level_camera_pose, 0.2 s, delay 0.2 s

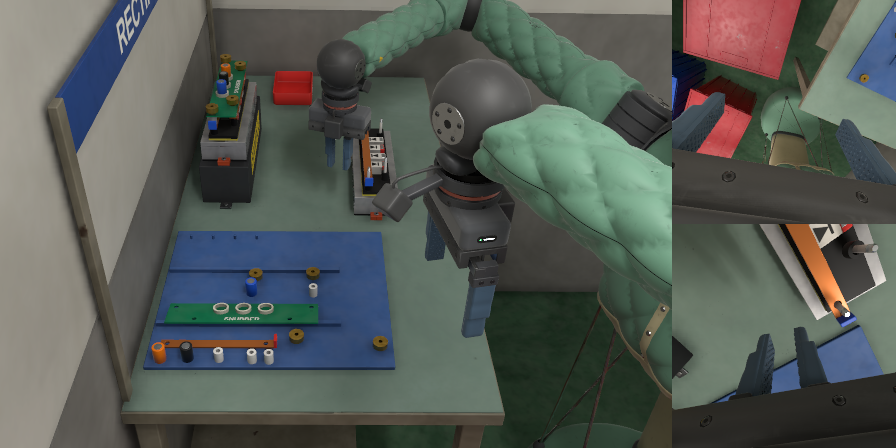R 19 761 1198, 0 100 1, 94 0 -33, 21. L 133 508 560, 0 100 0, -21 0 98, 110. Base. Camera 876, 1 61 79, 100 -2 0
R505690549500600501594500467021 L533627390500600500479500598110 B500500500

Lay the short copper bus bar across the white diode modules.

R491690523500600500579500439028
